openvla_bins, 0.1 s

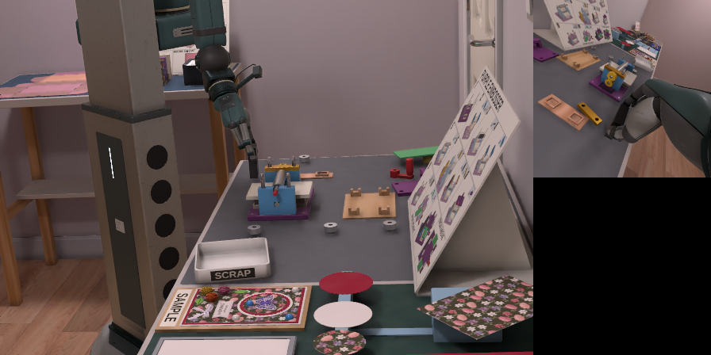R -30 -56 1938, 40 89 24, -4 28 -96, 22, tips 15 21 124, 15 73 125, 6 44 65. Base. Camera 591, -8 -95 -30

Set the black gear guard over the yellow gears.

127 113 123 128 128 128 19 128 128 128 128 128 128 128 128 128 128 128 128
